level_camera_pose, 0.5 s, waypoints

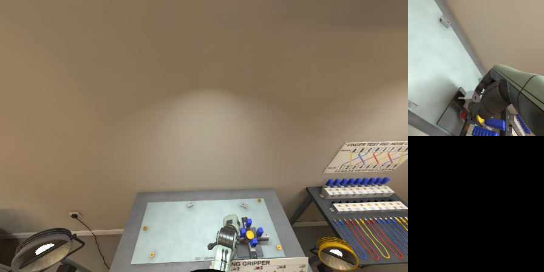R 168 918 335, 41 91 -7, -2 9 100, 9, tips 20 37 148, 21 77 149, 8 54 76, -13 52 67. Base. Camera 1070, 0 60 80, 100 0 0
R542729334541591493498509600009t500500500i500500500m500500500r500500500 B500500500

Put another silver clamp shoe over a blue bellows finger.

R542732334543590495497507600000t502516495i503484496m500500501
